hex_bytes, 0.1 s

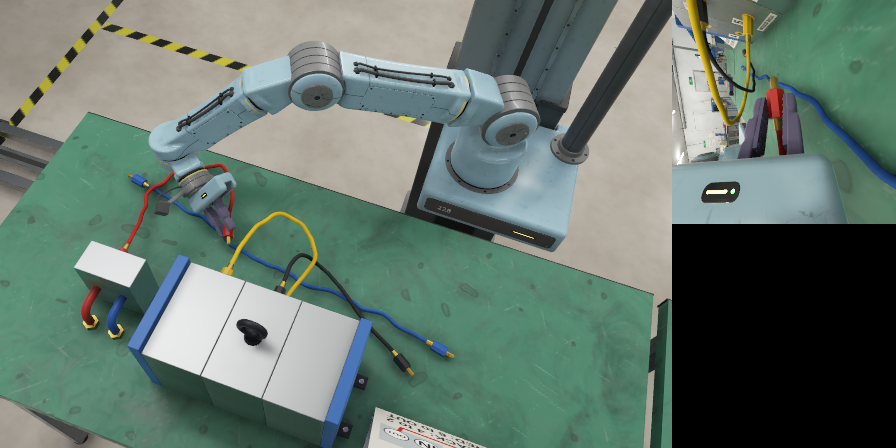R -163 1016 600, 53 37 -76, -62 78 -5, 17. Base. Camera 1069, 5 85 52, 100 -6 0

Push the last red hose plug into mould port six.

8437E88B98058C68DEFFF800800800
